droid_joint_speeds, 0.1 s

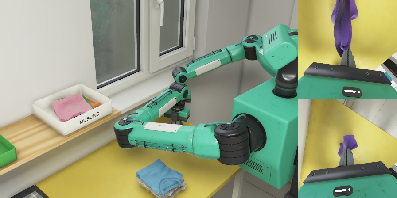R joints 99 24 -115 86 100 -69 -73, 643 -111 920, 0 0 -100, -75 -67 0, 2. L joints 76 21 -85 100 76 -93 14, 540 15 919, 1 1 -100, -91 -42 -1, 2. Torso joints 651. Base. Camera -458 1077 1907, 65 -58 -49, -67 -75 0

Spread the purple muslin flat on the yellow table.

[-0.09, -0.09, -0.01, -0.24, 0.04, -0.04, 0.11, 1.00, -0.05, 0.00, 0.02, -0.24, -0.01, 0.05, 0.04, 0.96, 0.000, 0.000, 0.000, 0.00]
